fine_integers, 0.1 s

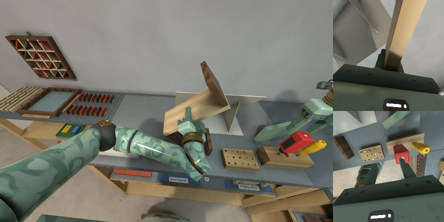R 425 -459 271, 0 3 -100, -1 -100 -3, 60. L 480 -64 270, 100 1 0, 0 66 75, 18. Base. Head 5 46. Camera 131 6 625, 70 6 -72, 8 -100 0
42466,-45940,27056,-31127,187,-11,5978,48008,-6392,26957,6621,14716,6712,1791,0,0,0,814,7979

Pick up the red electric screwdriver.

41976,-49202,26799,-31297,324,-30,5978,47949,-6328,27000,4902,15111,5039,0,7,11,6,809,7978
